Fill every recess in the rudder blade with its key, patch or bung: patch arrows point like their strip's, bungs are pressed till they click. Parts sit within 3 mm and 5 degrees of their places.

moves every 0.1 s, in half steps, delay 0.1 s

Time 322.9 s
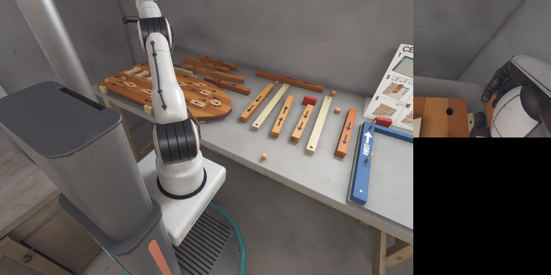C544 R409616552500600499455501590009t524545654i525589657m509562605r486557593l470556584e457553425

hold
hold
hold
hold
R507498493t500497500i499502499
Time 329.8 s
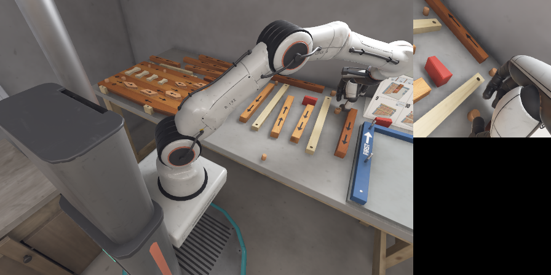C544 R642630436500600500523500597024t524535654i524598656m509562605r486557593l470556584e542545372

R500510496
R500518496i500495500
R498524497i500495500
R498524497i500495500
R498516497t500501500i500495500
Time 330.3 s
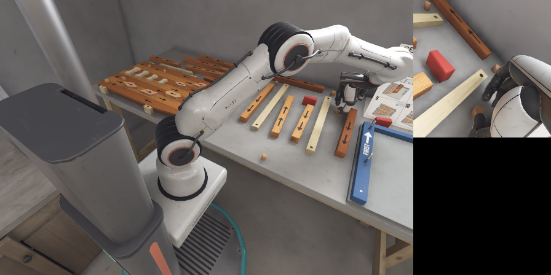C544 R642634435500600500523500597014t524542654i524592657m509562605r486557593l470556584e543546372

R499508498t500502500i500495500
Rt500503500i500495500
Rt500504500i501494500
Rt500504500i501494500
Rt500504500i501494499
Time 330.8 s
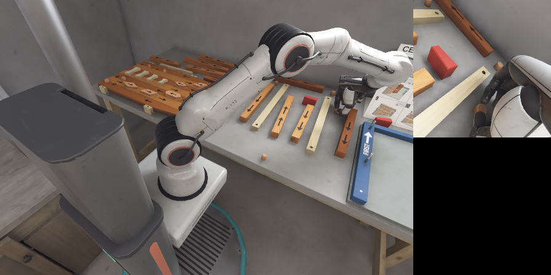C544 R642636435500600500523500597006t524546655i525584657m509562605r486557593l470556584e543547372

Rt500501499i500497498m500500499
Rt501502498m500500497r500500497l500500497
Rt501505498i501495498m500500495r500500496
Rt501506498m500500495r500500496l501501496
R497494499t501507498i501495498m500500495r500501496l501501497
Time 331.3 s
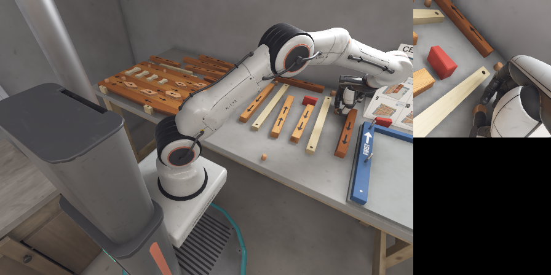C544 R642636435500600500523500597005t524546655i526582657m509562601r486557590l469556582e543547372

R497486499i501494497m500500496r500501496l501501497
R496468500t501508497i501493497m500500496r500501496l500501497
R494444502
R481432503t501509496i501492496m500501497r500501497l500501497
R457438507
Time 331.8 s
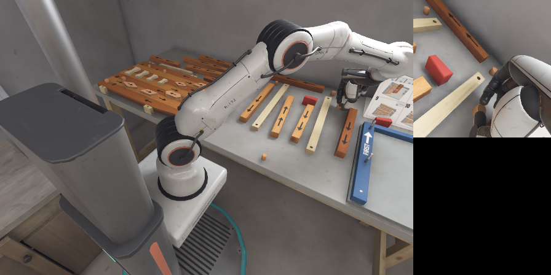C544 R642630435500600500523500597005t524546655i526582657m509562595r486558585l469557577e542545372

R431454511500498500500t501510496i502491495m500501497r500501497l500501497
R408476516i502490495m500501497r499501497
R396492519498498501500
R390498521m500500498r499502498l500501499
R389498519500496500500
